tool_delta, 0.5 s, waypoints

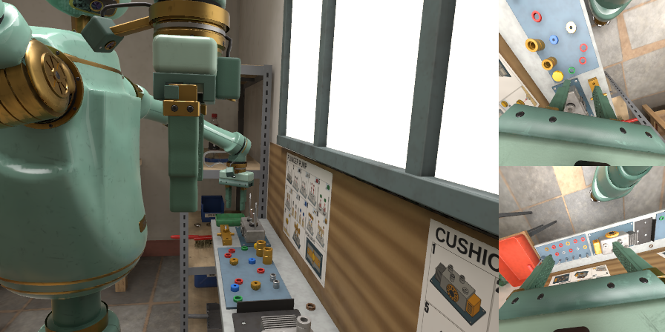R -55 65 309, 0 100 0, -10 0 99, 110. L -38 317 1107, -1 100 0, -90 -1 43, 43. Base. Camera 480, 0 16 99, 100 -3 0

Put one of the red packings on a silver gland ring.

R500500500 L520499629500500499500 B500500500
